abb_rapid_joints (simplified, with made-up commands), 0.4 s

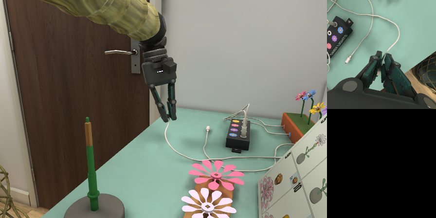R joints 94 20 81 103 78 84 161, 718 89 84, 23 -6 -97, -95 -25 -21, 10. Torso joints 595. Camera 756 -526 284, -8 95 -29, 100 9 2
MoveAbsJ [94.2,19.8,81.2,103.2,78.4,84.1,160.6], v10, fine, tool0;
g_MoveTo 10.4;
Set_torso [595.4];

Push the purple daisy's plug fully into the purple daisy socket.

MoveAbsJ [100.1,14.4,73.6,101.8,60.6,83.8,149.5], v200, fine, tool0;
g_MoveTo 0.4;
